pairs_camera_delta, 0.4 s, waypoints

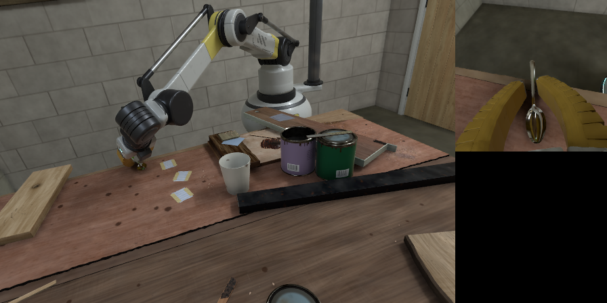R -283 23 798, -34 33 88, 76 -46 46, 17. Camera 380, -12 -87 -47

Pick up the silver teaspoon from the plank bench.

position x=-2 y=-19 z=+1 rotation rx=-8.8 ry=-1.9 rz=+0.9 grip=-1
